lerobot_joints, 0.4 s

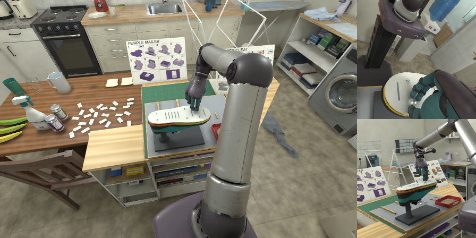R joints 32 45 21 66 4 103 -147, 507 -125 231, 0 0 -100, -71 71 0, 15, tips 15 31 124, 24 61 126, 6 61 125, -10 40 66, -21 39 60. Torso joints 768. Base. Camera 17 128 771, 62 -20 -76, -31 -95 0
{"j1.pos": 31.6, "j2.pos": 45.0, "j3.pos": 21.1, "j4.pos": 66.2, "j5.pos": 4.4, "j6.pos": 102.7, "j7.pos": -147.5, "grip.pos": 16, "thumb_x.pos": 15.1, "thumb_y.pos": 31.5, "thumb_z.pos": 124.0, "index_x.pos": 23.9, "index_y.pos": 61.4, "index_z.pos": 125.6, "middle_x.pos": 6.2, "middle_y.pos": 61.5, "middle_z.pos": 124.9, "ring_x.pos": -9.7, "ring_y.pos": 40.3, "ring_z.pos": 66.0, "little_x.pos": -21.0, "little_y.pos": 38.8, "little_z.pos": 59.5, "t1.pos": 767.9, "forward.pos": 0.0, "left.pos": 0.0, "turn_left.pos": 0.0}

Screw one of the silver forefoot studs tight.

{"j1.pos": 31.6, "j2.pos": 45.1, "j3.pos": 20.9, "j4.pos": 66.3, "j5.pos": 4.9, "j6.pos": 102.3, "j7.pos": -146.7, "grip.pos": 0, "thumb_x.pos": 15.2, "thumb_y.pos": 36.2, "thumb_z.pos": 123.3, "index_x.pos": 23.3, "index_y.pos": 56.2, "index_z.pos": 125.0, "middle_x.pos": 6.2, "middle_y.pos": 58.4, "middle_z.pos": 124.0, "ring_x.pos": -9.8, "ring_y.pos": 40.3, "ring_z.pos": 66.1, "little_x.pos": -20.8, "little_y.pos": 38.8, "little_z.pos": 59.5, "t1.pos": 767.9, "forward.pos": 0.1, "left.pos": 0.2, "turn_left.pos": 0.0}
